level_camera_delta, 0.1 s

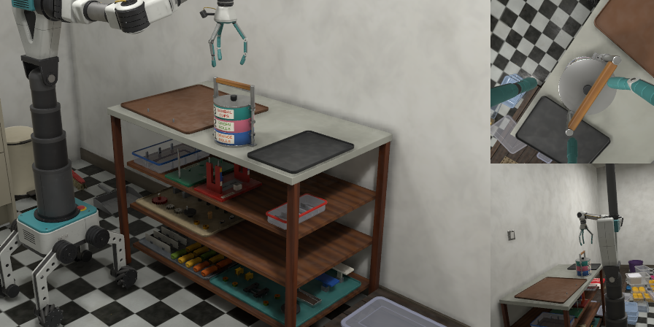R -76 667 2562, -1 100 -2, 64 2 77, 109, tips 0 -61 200, 53 30 200, -52 30 200. Base. Camera 995, 0 39 92, 100 0 0

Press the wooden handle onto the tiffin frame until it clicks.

done
